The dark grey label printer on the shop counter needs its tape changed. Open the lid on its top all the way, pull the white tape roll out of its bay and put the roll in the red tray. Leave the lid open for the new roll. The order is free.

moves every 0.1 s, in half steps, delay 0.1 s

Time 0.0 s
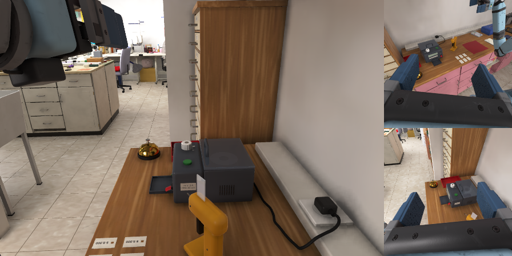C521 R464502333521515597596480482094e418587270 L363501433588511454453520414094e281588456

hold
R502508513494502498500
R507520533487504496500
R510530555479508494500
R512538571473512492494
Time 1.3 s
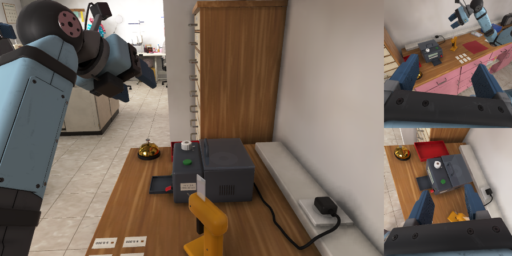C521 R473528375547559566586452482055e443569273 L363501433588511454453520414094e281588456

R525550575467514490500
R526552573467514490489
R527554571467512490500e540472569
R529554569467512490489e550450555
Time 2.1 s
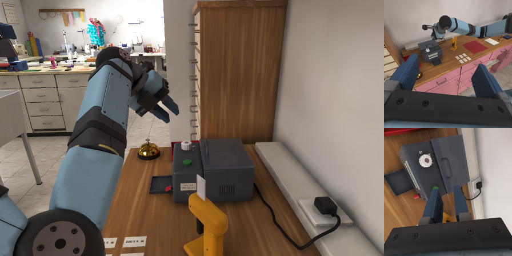C521 R488553404566572520574433496023e464551300 L363501433588511454453520414094e281588456

R551558526473512494500e529446542
R544546513477508493500e520460531
R530528505485504495500e511476518
R512510502494502498500e504490507
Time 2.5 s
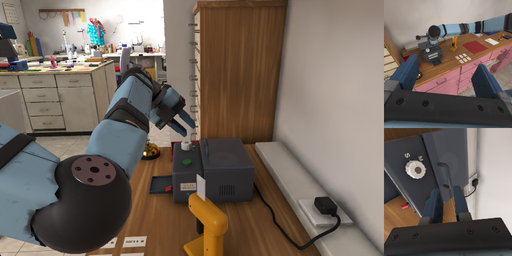C521 R497564408571571503571429503023e468542307 L363501433588511454453520414094e281588456

hold
hold
R502502499
R515516498e506490495
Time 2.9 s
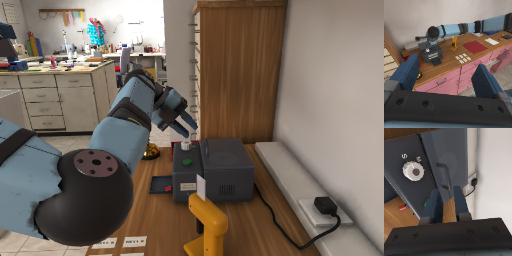C521 R498564408571571503571429503023e468541308 L363501433588511454453520414094e281588456

R529530501e510478495
R535534500e510476495
R535534500e507480496
R529530501e504490499
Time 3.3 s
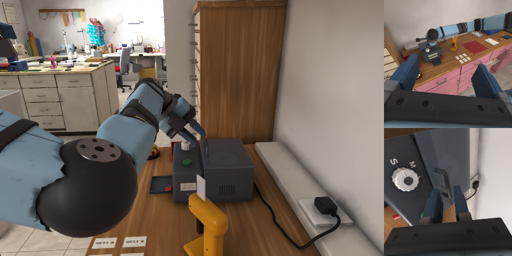C521 R505571408571571503571429503023e470537307 L363501433588511454453520414094e281588456

R525524501
R518518501
R513510500502500501490
R511490499
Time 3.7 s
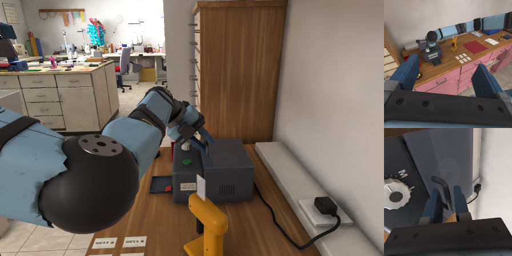C521 R509575408570571503571430503019e470537307 L363501433588511454453520414094e281588456

R513470500499500502500
R523452501499500504500
R533442502501500504500
R548440502500500506500
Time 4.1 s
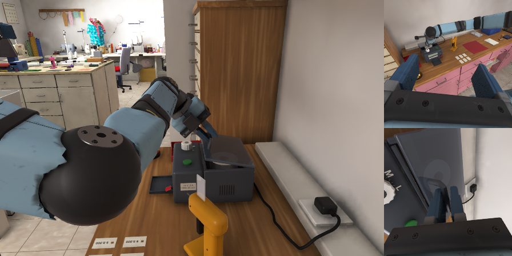C521 R514566408569573503573431503013e472533308 L363501433588511454453520414094e281588456

R558442503500500506500
R563454505500500506500
R563466505
R554478502499500504500
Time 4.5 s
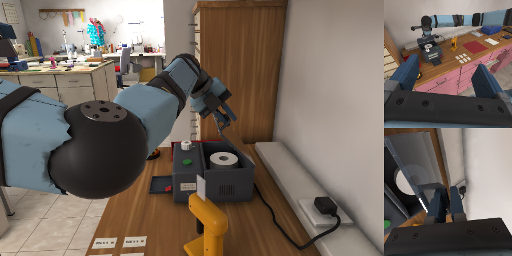C521 R527555409565576503576435503013e473527311 L363501433588511454453520414094e281588456

R540486500
R513480500
R482470499502500501500
R459466498506504500500
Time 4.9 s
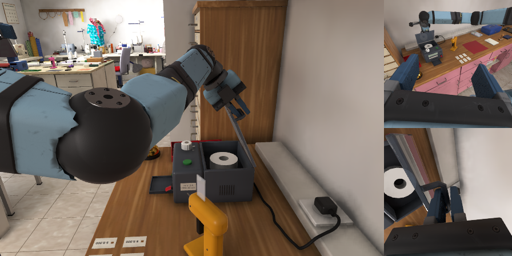C521 R531551409564577503577436503013e474525312 L363501433588511454453520414094e281588456

R446472498510510501500
R440502498516516503500
R440532498520520502500
R456556499520522502500
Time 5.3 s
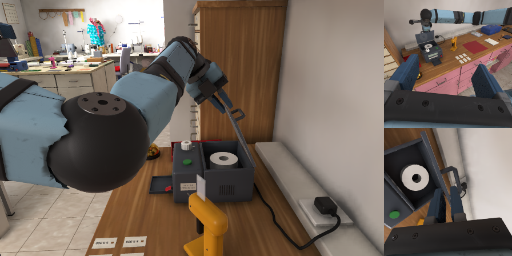C521 R518550409564577505577437487013e473528308 L363501433588511454453520414094e281588456

R481564500520522504500
R514546502520520504500
R539518502520520502500
R548496502522522503500
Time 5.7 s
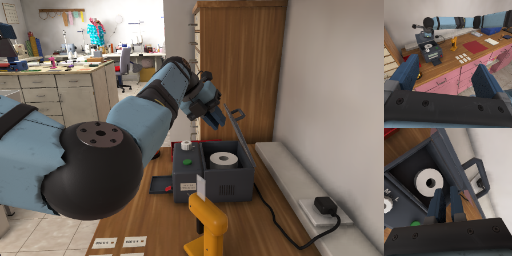C521 R520560409563577507574443465013e471534308 L363501433588511454453520414094e281588456

R546486501524522503500
R546484501524524503500
R546488501524524503500
R545494503524524503500
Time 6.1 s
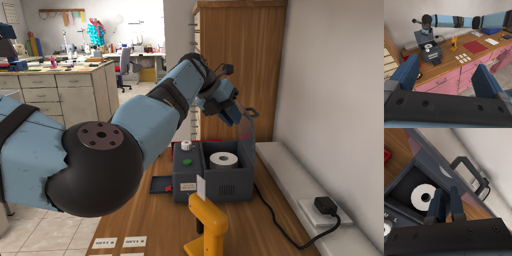C521 R530557410562578510567454442012e471534310 L363501433588511454453520414094e281588456

R543498503522522503500
R535498502518518501500
R527500502515514500500
R514500502509508499500
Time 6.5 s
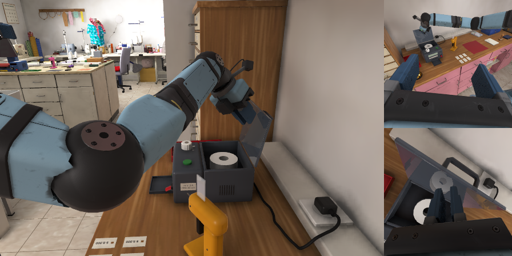C521 R538557410563577512558464427012e471535313 L363501433588511454453520414094e281588456

hold
R500500500500500500500
hold
R498500499
R482502499506506502500
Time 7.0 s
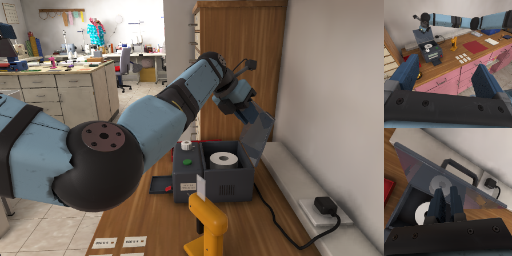C521 R538556410563577512557465426013e471535313 L363501433588511454453520414094e281588456

R459506496511514505527
R441510495514520508500
R433516492518522510540
R433526492518524510540
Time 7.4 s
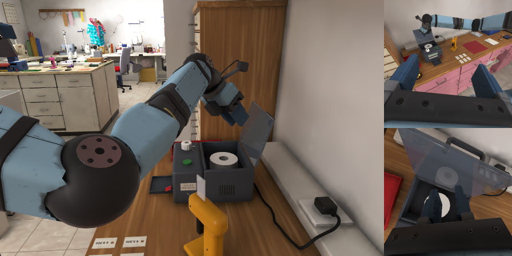C521 R526559409560579513548477415049e469540309 L363501433588511454453520414094e281588456

R436534491518524510540
R444546491520524510527
R457554491520524510500
R478552495516520509500
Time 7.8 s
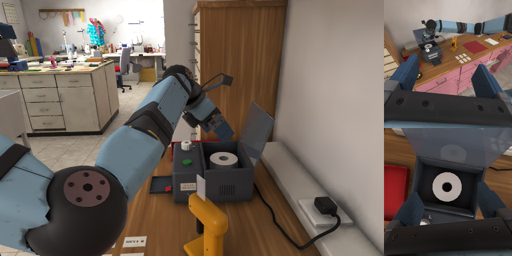C521 R514568407557581514532494405094e465548305 L363501433588511454453520414094e281588456

R498546501510516507500
R506526502505510504500
R504508501
R500500500
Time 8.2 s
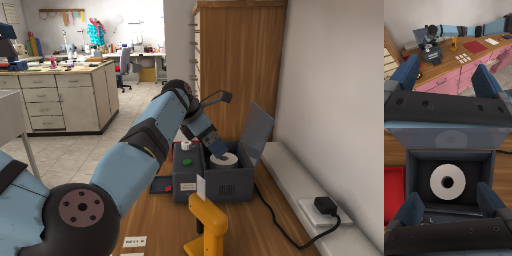C521 R514575407555582513524500403094e464551305 L363501433588511454453520414094e281588456

hold
R502502501
R511516505
R520532508502498501500
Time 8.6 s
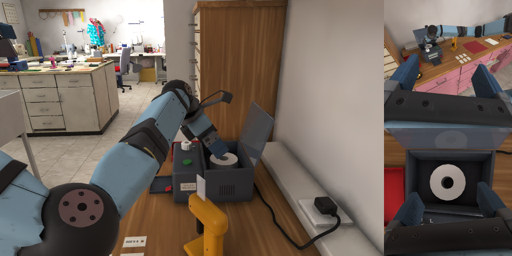C521 R515576408555582513524499403094e463551306 L363501433588511454453520414094e281588456

R526538510
R527538508
R521534506501500498500
R517528505
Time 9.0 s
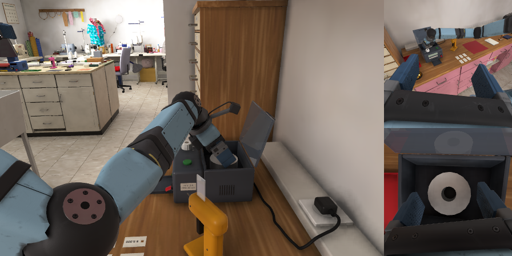C521 R520584409555582515525500403094e462553308 L363501433588511454453520414094e281588456

R514518502
R510512501
R504506501
R500502500
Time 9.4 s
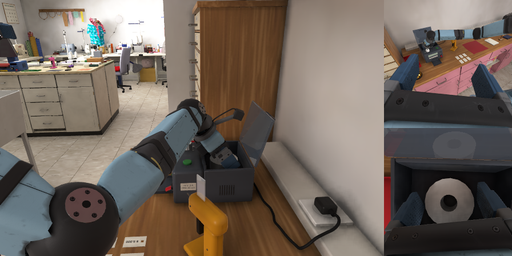C521 R522587410556582515525500403094e462554310 L363501433588511454453520414094e281588456

R500500500500500500460
R500500500500500500460
R500500500500500500460
R500500500500500500460
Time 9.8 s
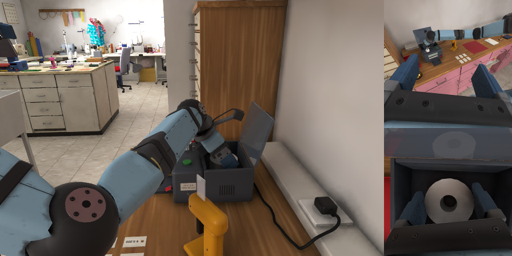C521 R522587410556582515525500403078e462554310 L363501433588511454453520414094e281588456

R500500500500500500490
R500500500500500500490
R500500500500500500490
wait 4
R500472500
R498446506500498500500
R488434532500490500500
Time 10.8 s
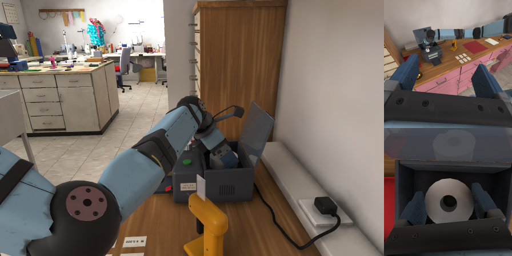C521 R522582411556582515526500403077e463552310 L363501433588511454453520414094e281588456

R478436560500480500500
R471452583500472500500
R465472596500466500500
R463488600500462500500
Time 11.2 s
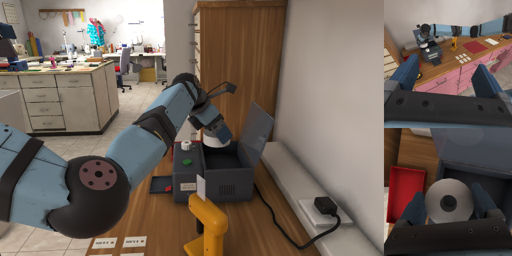C521 R516571428551582526545500411077e464548321 L363501433588511454453520414094e281588456

R463498600500462500500
R463510600500464500500
R465520596500464500500
R467534588500464500500
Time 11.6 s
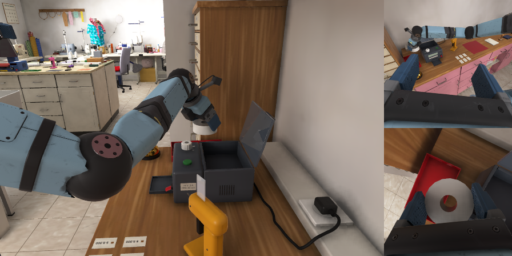C521 R508573450542582538568500427077e461546337 L363501433588511454453520414094e281588456

R470546577502466501500
R478552552502474501500
R488550526501484498500
R495532509
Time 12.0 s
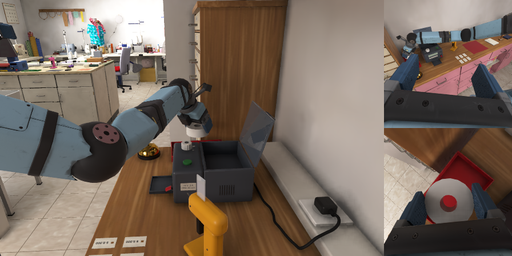C521 R503584462533582546581500442077e456547346 L363501433588511454453520414094e281588456

hold
hold
hold
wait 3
R502500499
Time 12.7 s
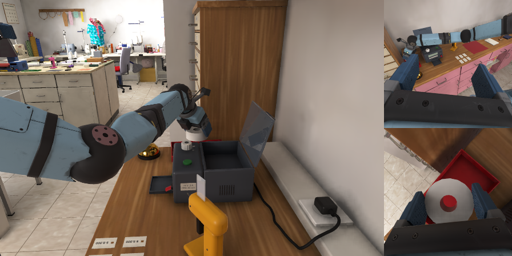C521 R503585462533582547582500442077e456548346 L363501433588511454453520414094e281588456

hold
hold
hold
R500518500
R502536501501498502500
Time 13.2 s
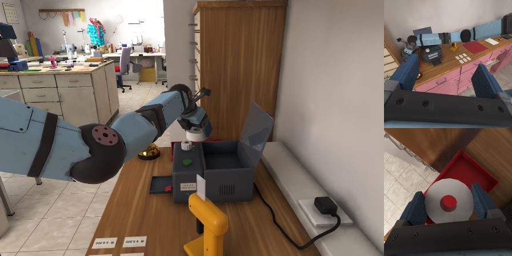C521 R504585462533582547582500442077e455548346 L363501433588511454453520414094e281588456

R502546501
R500546500
R498540499
R500534500
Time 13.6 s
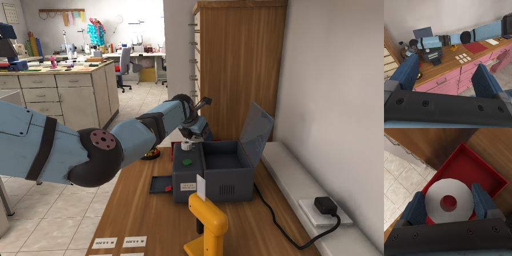C521 R504596462532582547582501443077e453551347 L363501433588511454453520414094e281588456

R500524500
R500516500
R500508500
hold
